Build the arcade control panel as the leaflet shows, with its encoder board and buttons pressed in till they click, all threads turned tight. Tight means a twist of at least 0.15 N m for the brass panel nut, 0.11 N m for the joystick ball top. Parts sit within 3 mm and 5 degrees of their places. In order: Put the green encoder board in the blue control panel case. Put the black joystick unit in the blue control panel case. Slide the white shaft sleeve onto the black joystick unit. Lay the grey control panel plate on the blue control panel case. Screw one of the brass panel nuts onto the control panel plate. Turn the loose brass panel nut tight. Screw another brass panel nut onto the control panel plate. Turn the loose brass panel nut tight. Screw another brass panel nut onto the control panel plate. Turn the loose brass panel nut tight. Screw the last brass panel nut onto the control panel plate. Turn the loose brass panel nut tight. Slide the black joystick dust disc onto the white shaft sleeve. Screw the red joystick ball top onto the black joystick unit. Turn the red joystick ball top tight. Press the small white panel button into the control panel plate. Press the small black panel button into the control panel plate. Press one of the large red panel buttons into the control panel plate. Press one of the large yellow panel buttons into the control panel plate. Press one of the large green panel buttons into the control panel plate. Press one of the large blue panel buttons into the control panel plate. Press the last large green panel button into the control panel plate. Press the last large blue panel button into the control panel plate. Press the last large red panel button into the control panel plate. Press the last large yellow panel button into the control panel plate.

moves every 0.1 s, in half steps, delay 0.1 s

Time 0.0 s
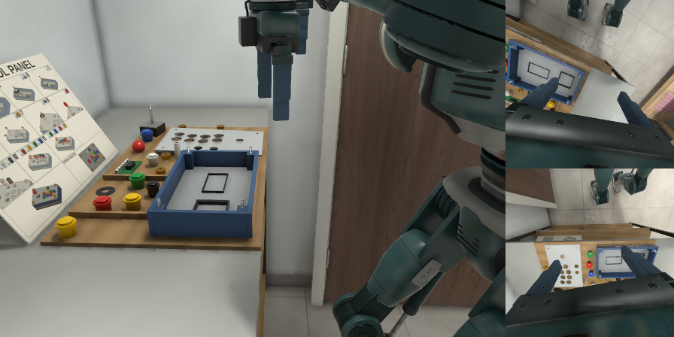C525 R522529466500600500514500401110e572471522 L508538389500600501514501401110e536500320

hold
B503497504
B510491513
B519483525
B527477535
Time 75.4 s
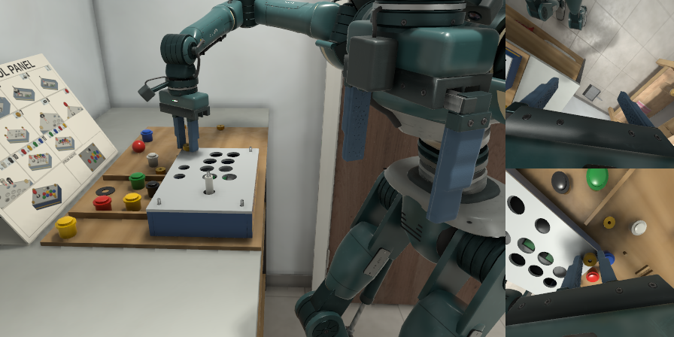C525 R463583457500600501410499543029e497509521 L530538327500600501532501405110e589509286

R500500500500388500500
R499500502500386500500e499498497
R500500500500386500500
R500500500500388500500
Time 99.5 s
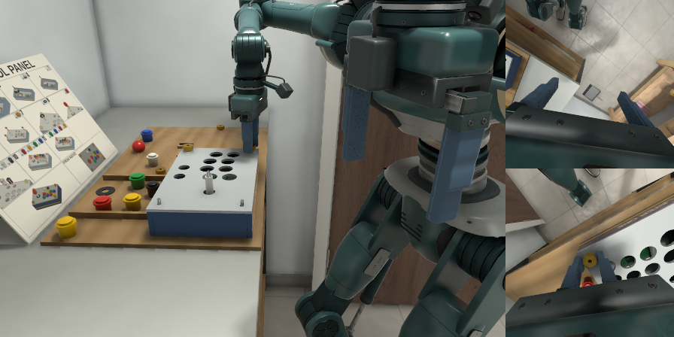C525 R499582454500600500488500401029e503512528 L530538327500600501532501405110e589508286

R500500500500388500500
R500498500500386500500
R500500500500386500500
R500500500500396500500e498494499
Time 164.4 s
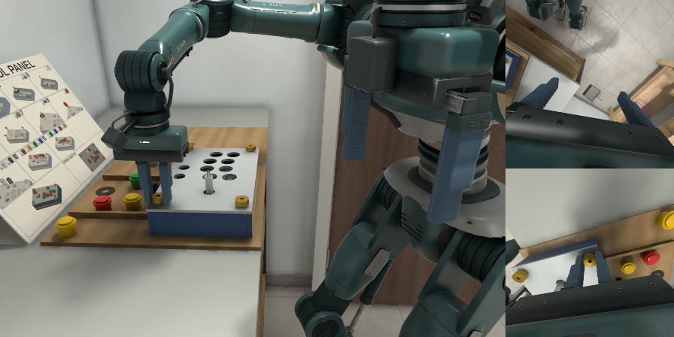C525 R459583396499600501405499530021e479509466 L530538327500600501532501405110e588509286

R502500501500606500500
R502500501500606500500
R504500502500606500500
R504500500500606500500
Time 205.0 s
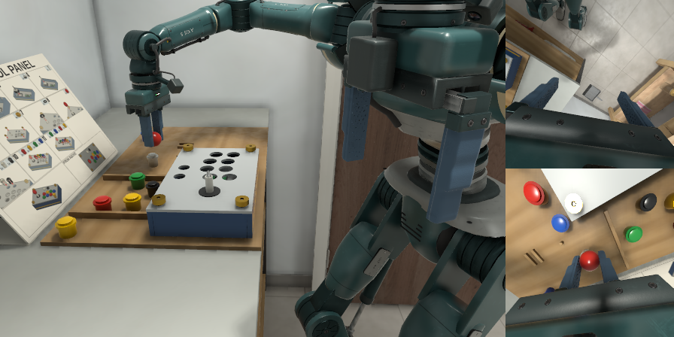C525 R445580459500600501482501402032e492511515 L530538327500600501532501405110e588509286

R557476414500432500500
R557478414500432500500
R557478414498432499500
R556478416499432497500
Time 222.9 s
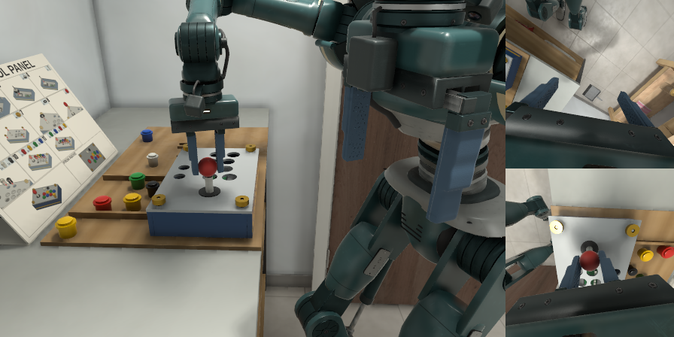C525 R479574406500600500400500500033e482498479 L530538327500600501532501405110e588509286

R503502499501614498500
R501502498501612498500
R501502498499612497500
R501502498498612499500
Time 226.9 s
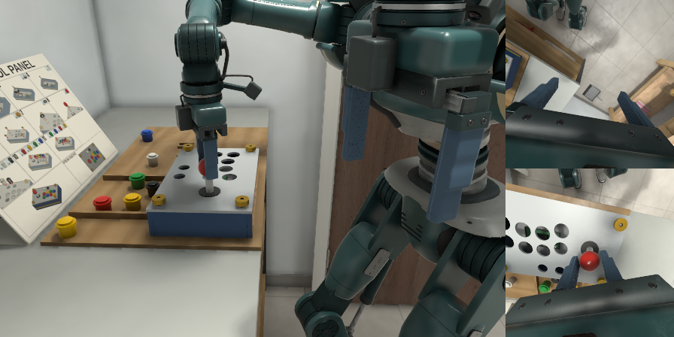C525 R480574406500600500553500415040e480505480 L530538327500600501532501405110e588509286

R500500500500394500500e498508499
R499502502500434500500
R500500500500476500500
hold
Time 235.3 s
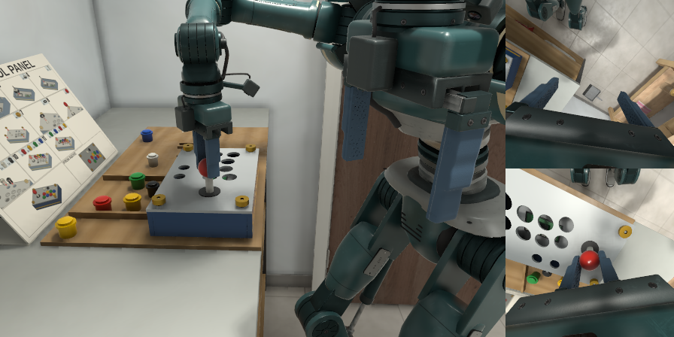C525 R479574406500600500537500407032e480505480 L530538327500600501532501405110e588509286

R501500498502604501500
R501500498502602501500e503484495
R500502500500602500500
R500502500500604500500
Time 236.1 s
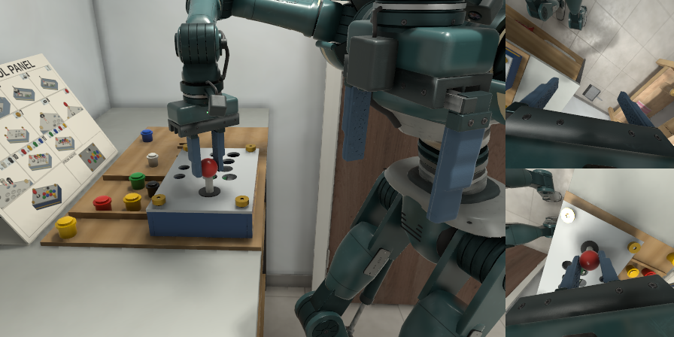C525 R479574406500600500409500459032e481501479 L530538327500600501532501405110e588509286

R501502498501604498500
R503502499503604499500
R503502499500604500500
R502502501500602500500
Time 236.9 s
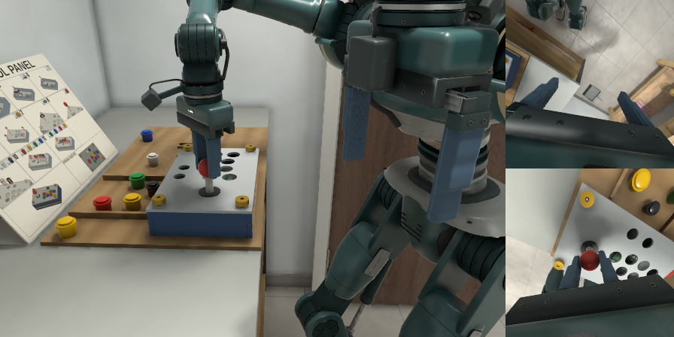C525 R479574406500600501454499589034e482495477 L530538327500600501532501405110e588509286

R503502499500566500500
R504502500501528498500
hold
hold
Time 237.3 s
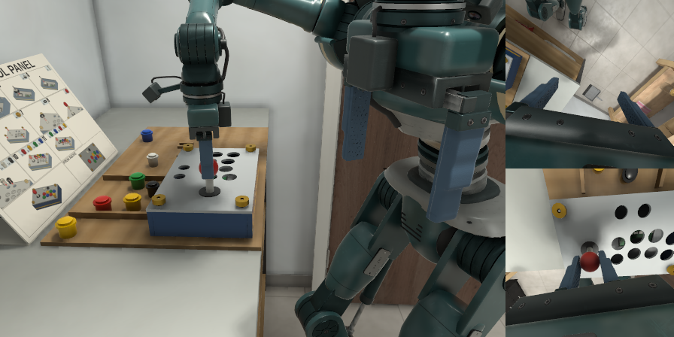C525 R479574406500600501490499600032e483494477 L530538327500600501532501405110e588509286

R503502499500502500510
R503502499500502500508
hold
hold
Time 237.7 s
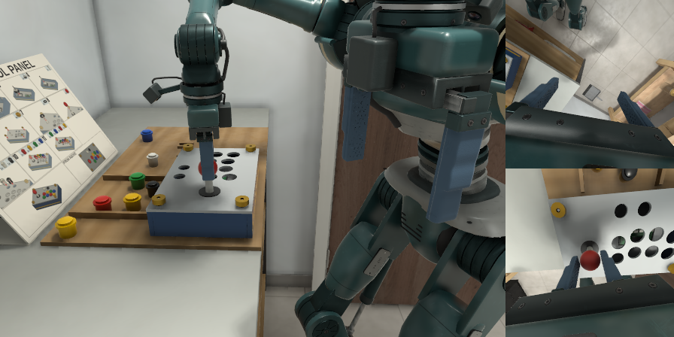C525 R480575406501600501491499600040e483494477 L530538327500600501532501405110e588509286

hold
hold
R500472500
R496446505500500500487
R481448527
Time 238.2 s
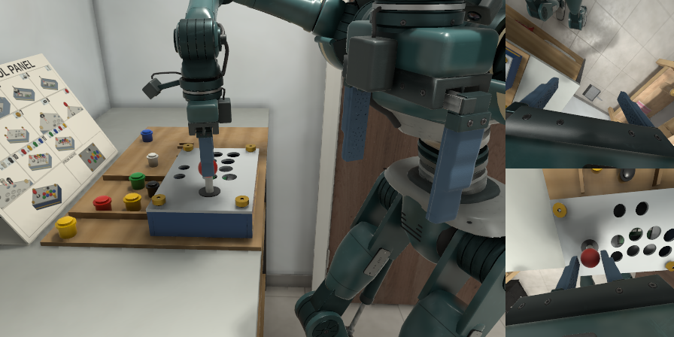C525 R479569406500600501491499600034e483492478 L530538327500600501532501405110e588509286

R464468554
R451494572500498500500e511504567
R446516579e511512567
R446528579500498500500e510522564
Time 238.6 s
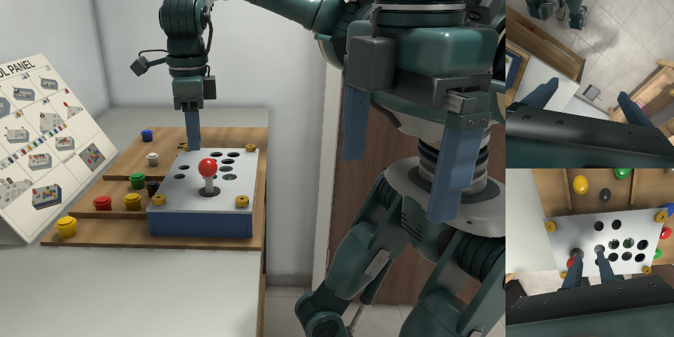C525 R470566420500600501491499600027e486492491 L530538327500600501532501405110e588509286

R448532580500498500500e512526560
R448532580e512524554
R447530577500498500500
R447530577
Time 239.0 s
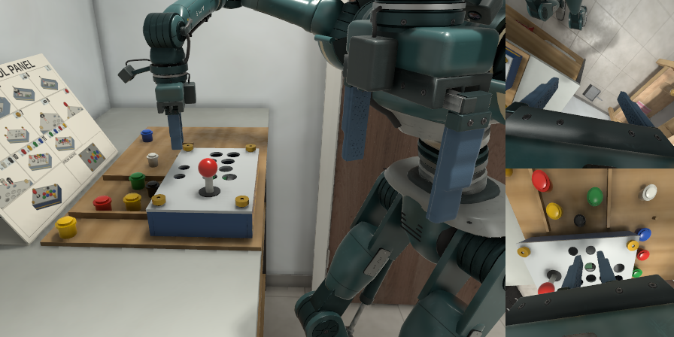C525 R458573438501600501489499599027e488498503 L530538327500600501532501405110e588509286

R449532578502498501500
R446530579501496503500
R446530579
R447530577
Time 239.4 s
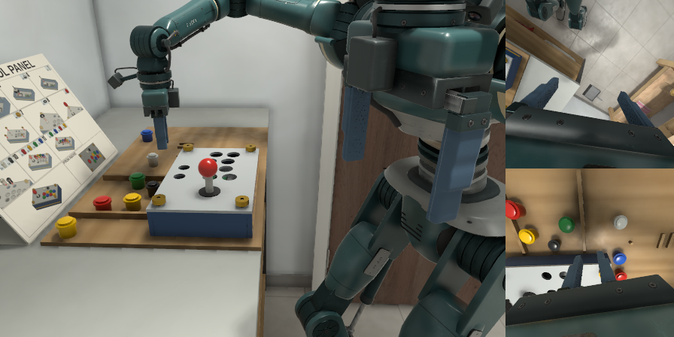C525 R447580455500600501487499599027e491504512 L530538327500600501532501405110e588509286

R451530572500498500500
R462524558e503510508
R475516539
R485504517
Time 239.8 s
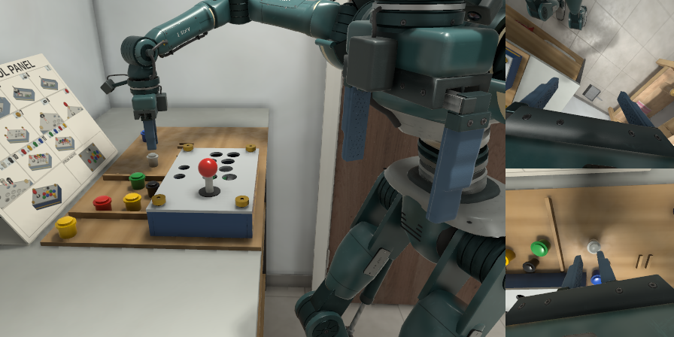C525 R439585468501600501486499599027e493507514 L530538327500600501532501405110e588509286

hold
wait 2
R500500500
R500502500
R500512500
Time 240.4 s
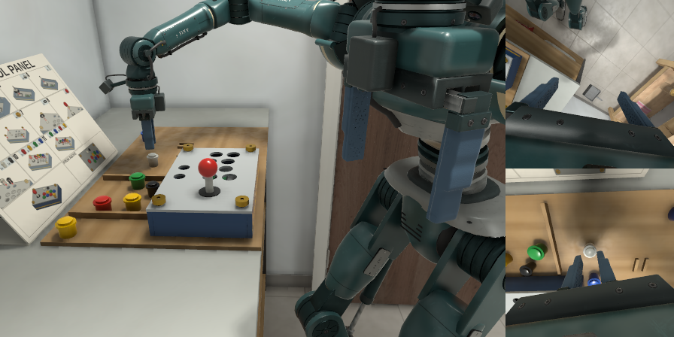C525 R438585468500600501486499599027e493507514 L530538327500600501532501405110e588509286

R502524501
R502528501
R500528500501500503500
R500516500
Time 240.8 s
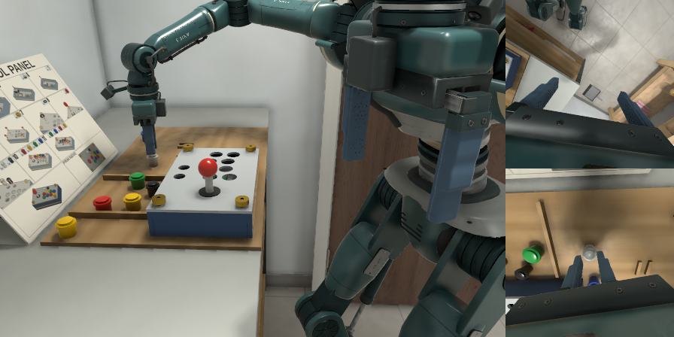C525 R439590468500600502486498599027e492509514 L530538327500600501532501405110e588509286

R502506501500500500500
R500500500
R500500500500500500473
hold
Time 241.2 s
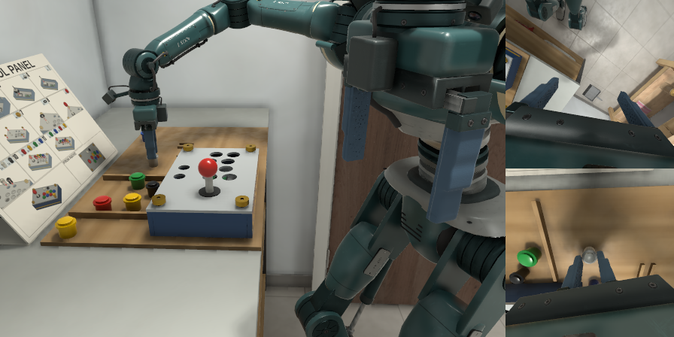C525 R439591468500600502486498599027e492509514 L530538327500600501532501405110e588509286

R500500500
hold
hold
hold
R500490500
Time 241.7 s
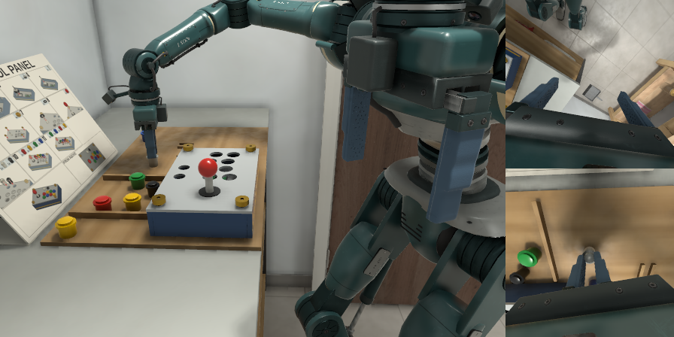C525 R439591468499600502486498599017e492509514 L530538327500600501532501405110e588509286

R502478496
R512460479
R525448456
R534448436
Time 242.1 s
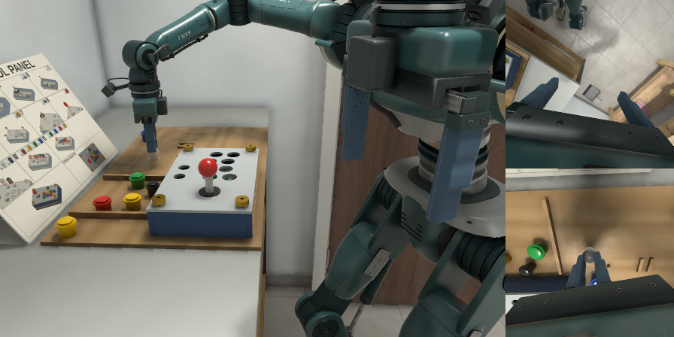C525 R441584464499600502486498599017e492506514 L530538327500600501532501405110e588509286

R541454426
R543458421e488470468
R546464420e486470463
R547476416e483478457
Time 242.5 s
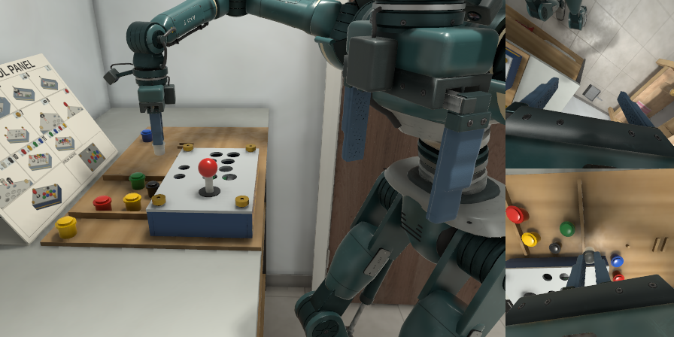C525 R450575447499600502486498599017e490500508 L530538327500600501532501405110e588509286

R546490413e480484449
R546500413e479486444
R544502419
R535506439
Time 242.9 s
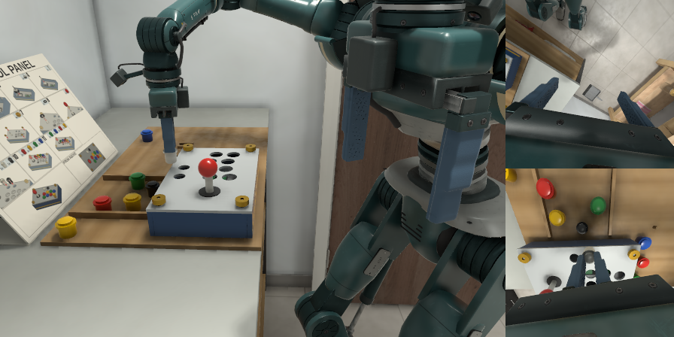C525 R460573428499600502486498599017e486497496 L530538327500600501532501405110e588509286

R523510460
R511508481
hold
hold
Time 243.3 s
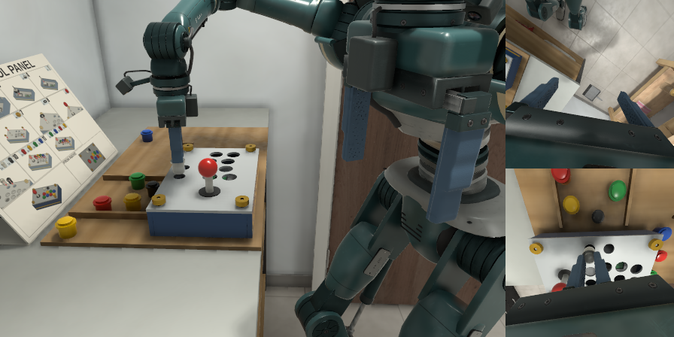C525 R463575423499600501486499599017e484497491 L530538327500600501532501405110e588509286

hold
R499506502
R499512502
R500520500
R498524499
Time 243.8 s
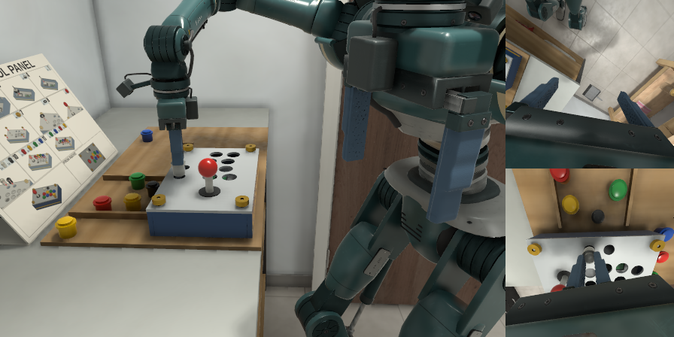C525 R463577423499600501486499599017e484498491 L530538327500600501532501405110e588509286

R500518500
hold
R500500500
hold
hold
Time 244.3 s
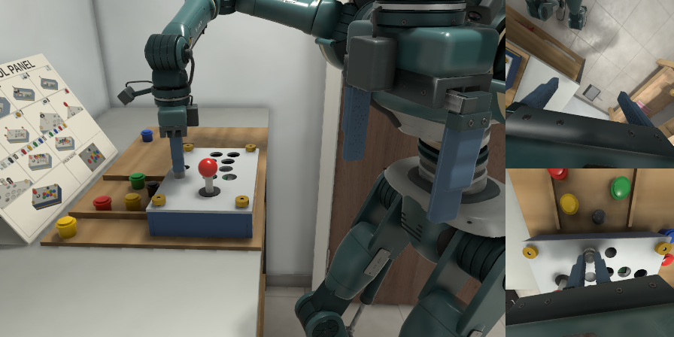C525 R463580423499600501486499599017e483499491 L530538327500600501532501405110e588509286

R500510500
R500518500
R500522500
R500524500
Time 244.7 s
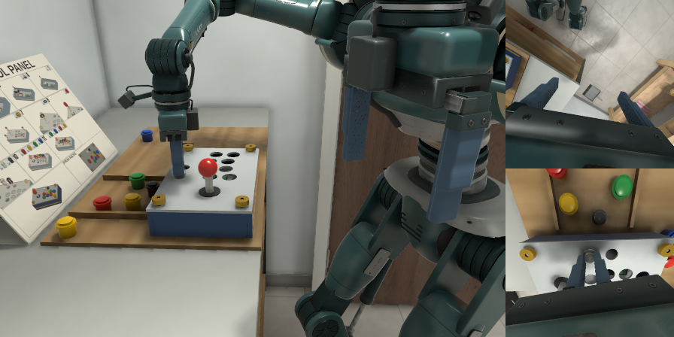C525 R463582423499600501486499599017e483501491 L530538327500600501532501405110e588509286

R500526500
R499534502
hold
hold
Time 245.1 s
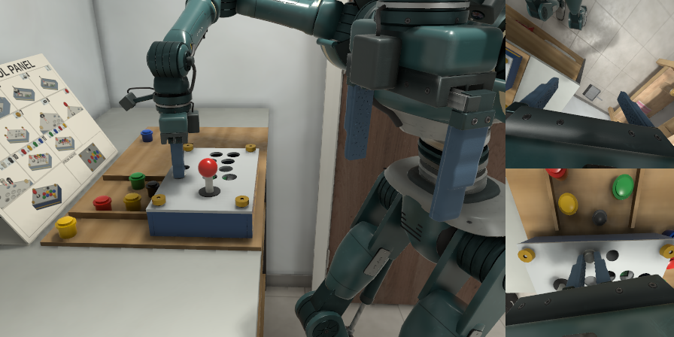C525 R463583423498600501486499599017e483501490 L531538327499600501532501405110e588509286

R500522500
R500512500
R500502500
R500494500
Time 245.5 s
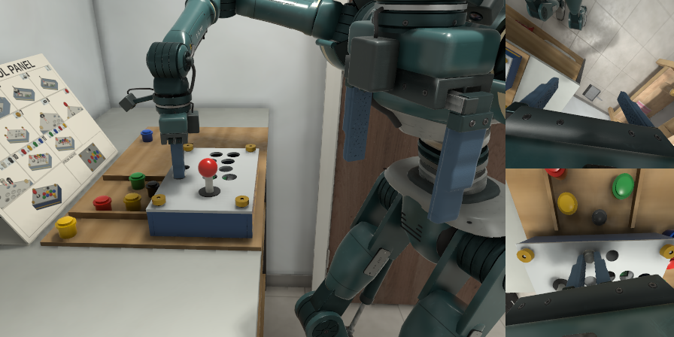C525 R463583423499600501486499599017e483501491 L530538327500600501532501405110e588509286

R500492500
hold
hold
R500492500500500500510
R500492500500500500507
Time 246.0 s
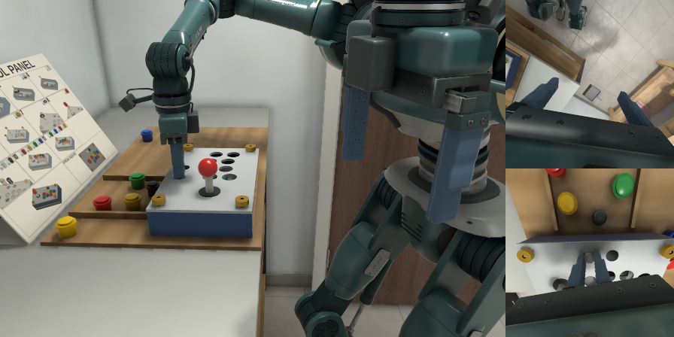C525 R463583423499600501486499599019e483501491 L530538327500600501532501405110e588509286

hold
R500502500
hold
hold
hold
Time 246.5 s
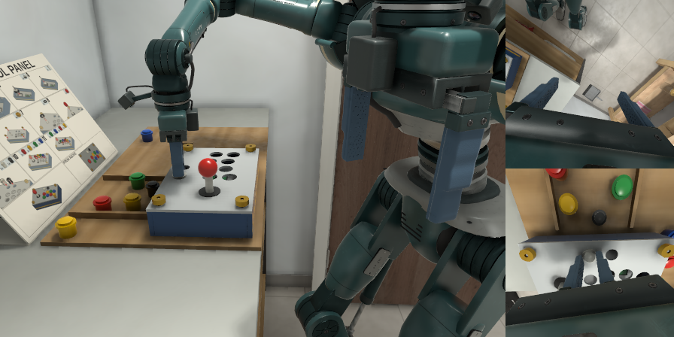C525 R463582423499600501486499599024e483501491 L530538327500600501532501405110e588509286

hold
R500498500
R497494501500500500503
R479482508
R458478516
R436496524e500500500
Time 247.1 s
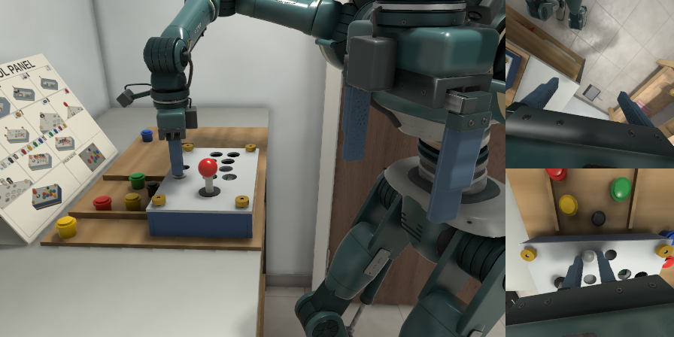C525 R460579424499600501486499599027e484500492 L530538327500600501532501405110e588509286

R430520527e495514496
R447532520
R473534512
R489520504
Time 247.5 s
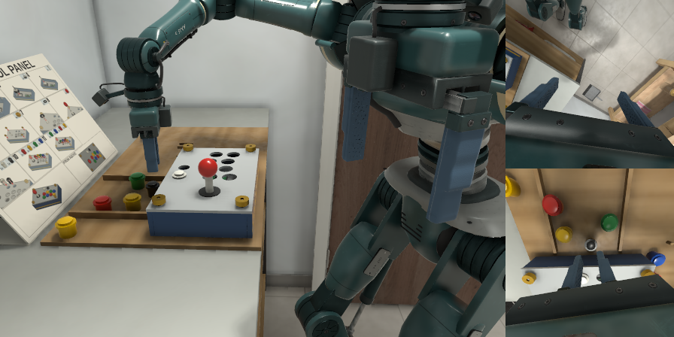C525 R448583429500600501486499599027e482504491 L530538327500600501532501405110e588509286

R497506501
hold
hold
R500512500
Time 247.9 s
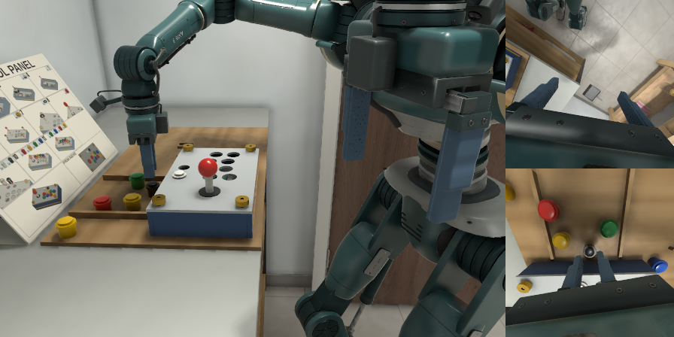C525 R447585429499600501486499599027e482504491 L530538327500600501532501405110e588509286

R500526500
R500532500
R500528500
R500516500
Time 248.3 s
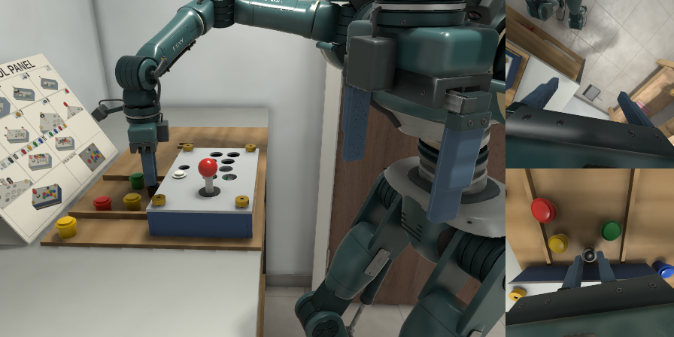C525 R447591430499600501486499599027e482507490 L530538327500600501532501405110e588509286

R500506500
hold
R501500498500500500473
hold
hold
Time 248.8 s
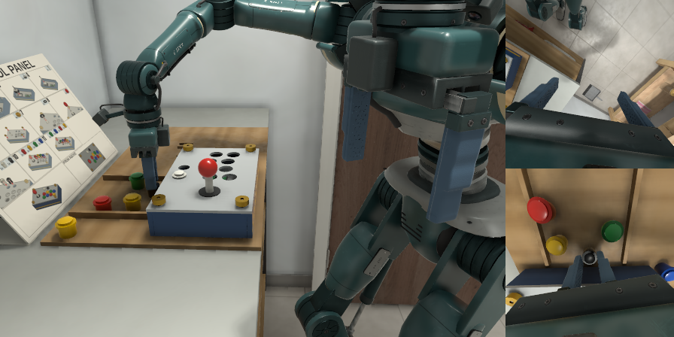C525 R447592429499600501486499599021e481508490 L530538327500600501532501405110e588509286

hold
hold
hold
R499490502
R499478502
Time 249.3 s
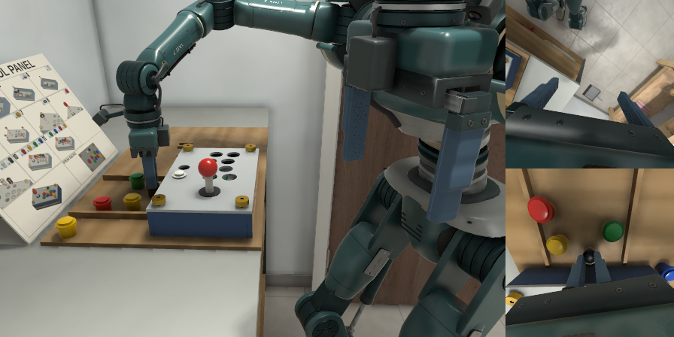C525 R447591429499600501486499599018e482507490 L530538327500600501532501405110e588509286

R504452502
R510432502
R526424505
R543432511
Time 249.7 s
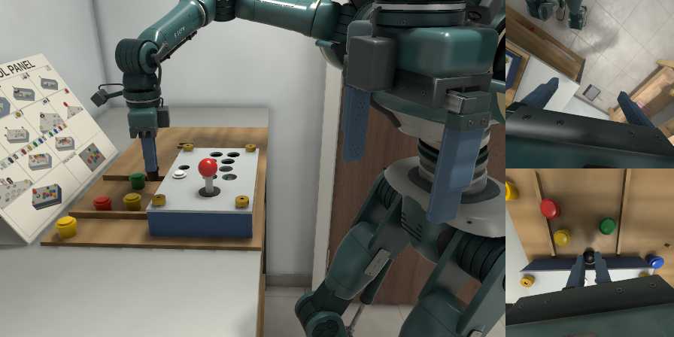C525 R450578430499600501486499599018e484501494 L530538327500600501532501405110e588509286

R563456516e522468539
R570484519e520480538
R552508515e512496526
R525520507e503508512
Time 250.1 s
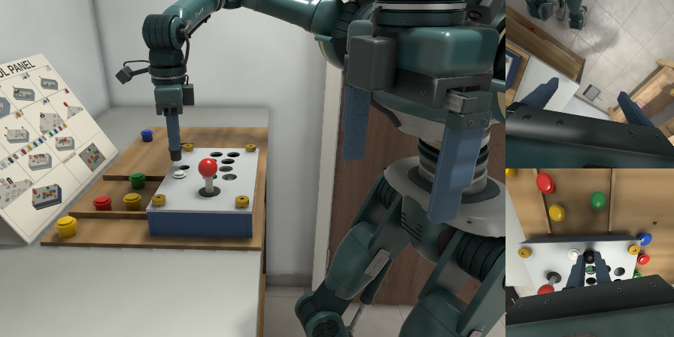C525 R462573433499600501486499599018e488497501 L530538327500600501532501405110e588509286

R508518502e499506502
hold
hold
hold
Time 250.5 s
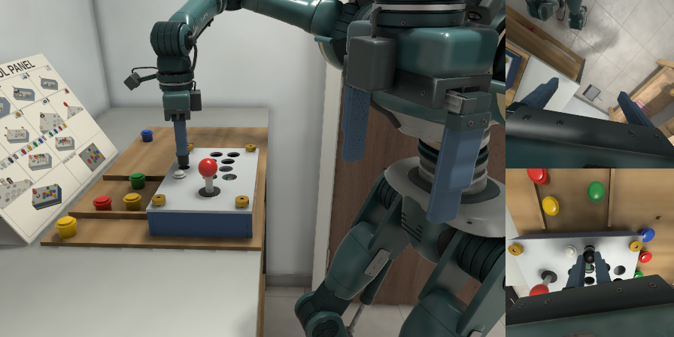C525 R464575434499600501486499599018e488498501 L530538327500600501532501405110e588509286

R504506500
R507512499498498499500
R504520500
R500524500
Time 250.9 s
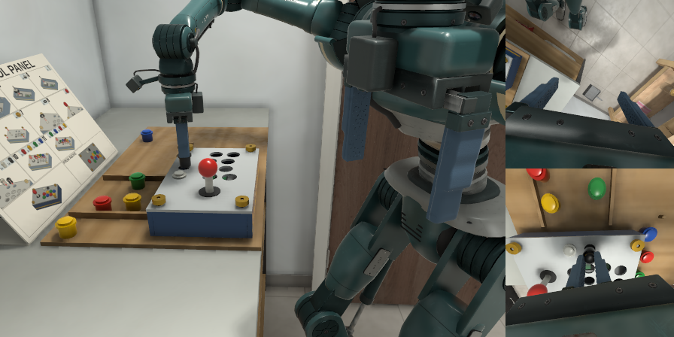C525 R465577433500600500485500599018e487499502 L530538327500600501532501405110e588509286

R500518500
hold
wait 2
R502506501
R502496501
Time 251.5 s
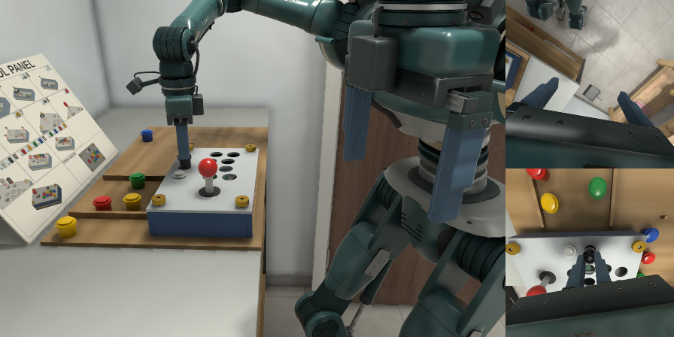C525 R464577433499600500485500599018e487499501 L530538327499600501532501405110e588509286

R499494502
R497496501
R497510501
R498522499
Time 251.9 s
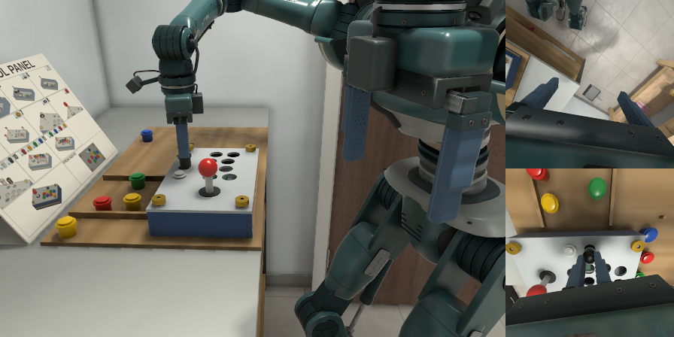C525 R464577434500600500485500599018e487499502 L530538327500600501532501405110e588509286

R500520500
hold
hold
hold
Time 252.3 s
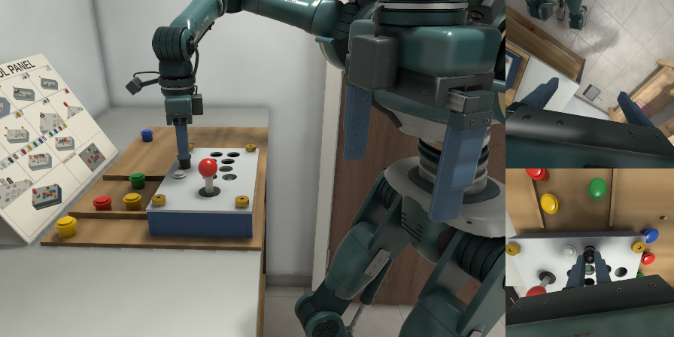C525 R464577434500600500485500599018e487499502 L530538327499600501532501405110e588509286

R500508500
R500498500
R502496501503500499500
hold
R500510500
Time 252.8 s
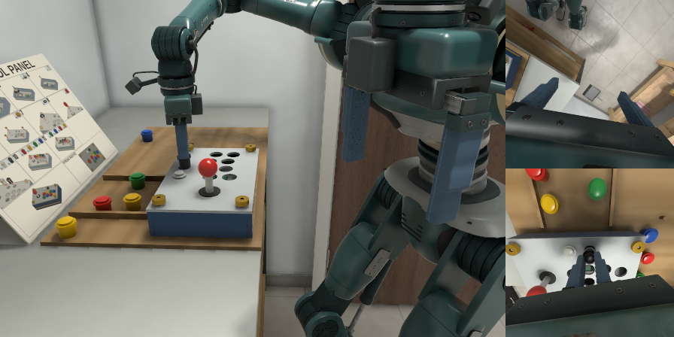C525 R464577434500600501485499599018e487499501 L530538327500600501532501405110e588509286

R500522500
R500520500
hold
hold
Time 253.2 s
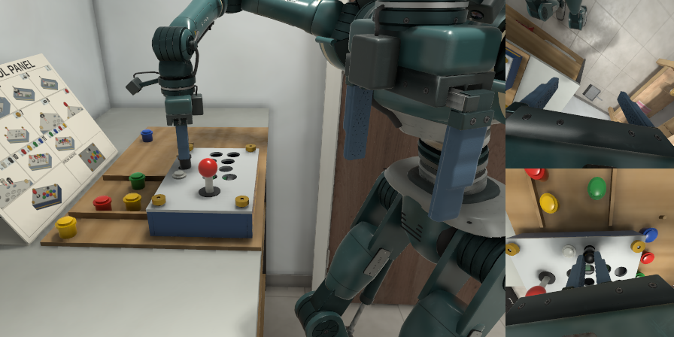C525 R464577434500600501485499599018e487499501 L530538327499600501532501405110e588509286

hold
R499508502
R499498502
R497494501
R496496498499500502500
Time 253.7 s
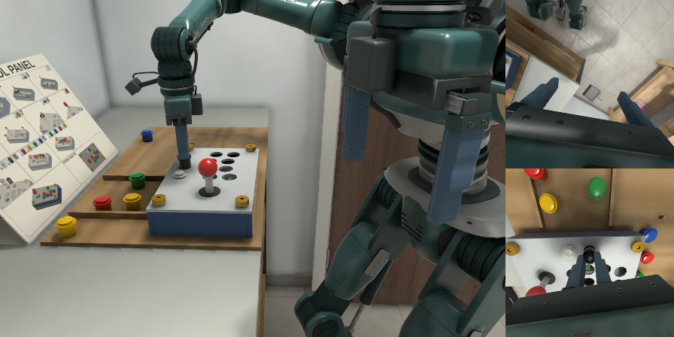C525 R464577434500600501485499599018e487499501 L530538327500600501532501405110e588509286

R498510499
R498522499e497502497
R500518500
hold
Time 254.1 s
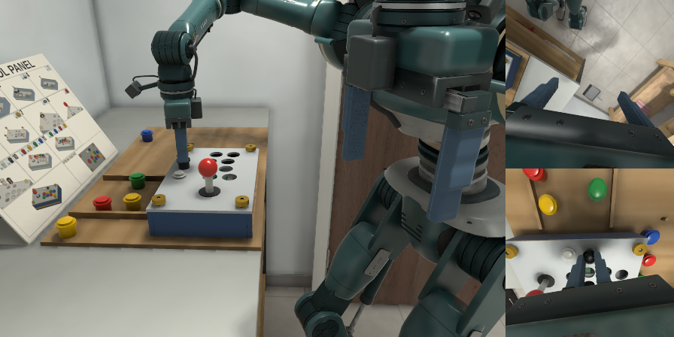C525 R464580434500600501485499599018e487500501 L530538327500600501532501405110e588509286

hold
hold
R500508500
R500518500
R500524500
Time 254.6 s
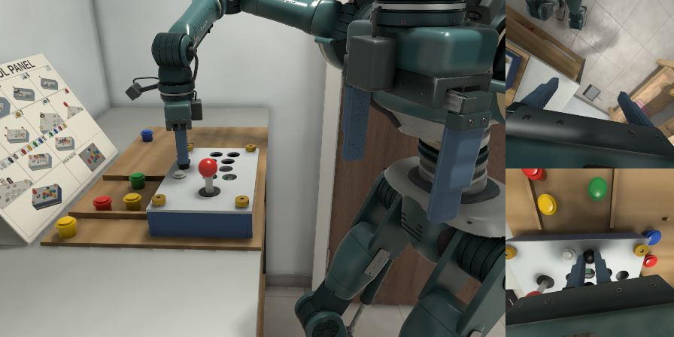C525 R464581434499600501485499599018e486501500 L530538327500600501532501405110e588509286

R500524500
R500526500
R500534500
R500536500
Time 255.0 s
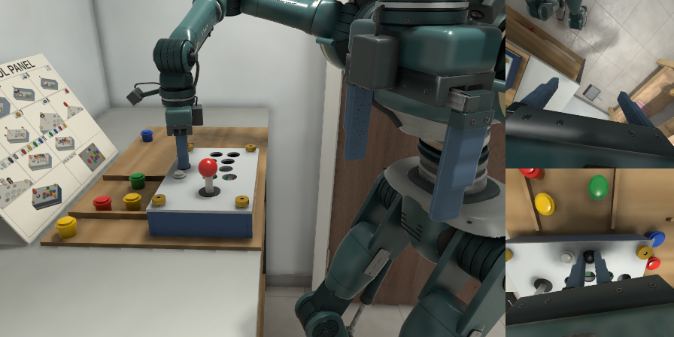C525 R464583434499600501485499599018e486501500 L531538327499600501532501405110e588509286

hold
R500526500
R500516500
R500506500
R500498500
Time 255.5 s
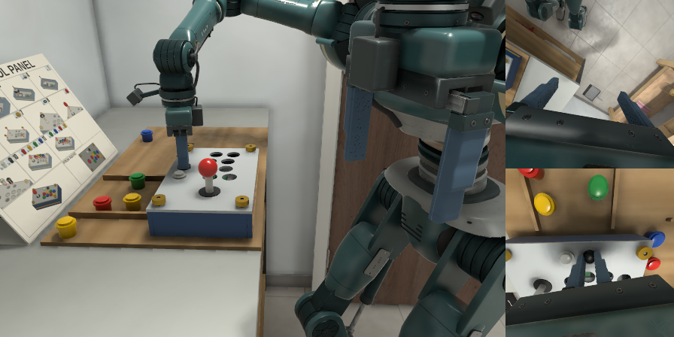C525 R464583434499600501485499599018e486501500 L530538327500600501532501405110e588509286

R500496500
hold
hold
R500496500500502500510
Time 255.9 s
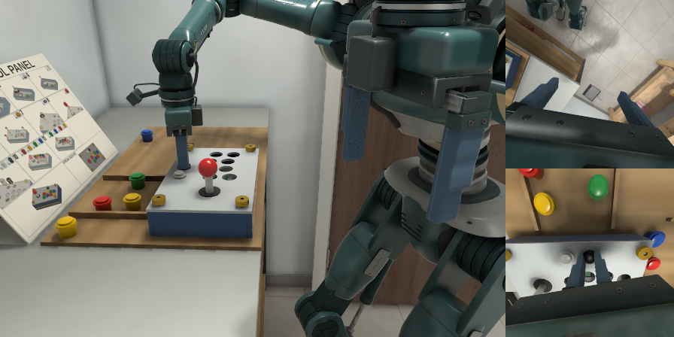C525 R464583434500600501485499599018e486501500 L530538327500600501532501405110e588509286

R500496500500502500506
hold
R500500500
hold
hold
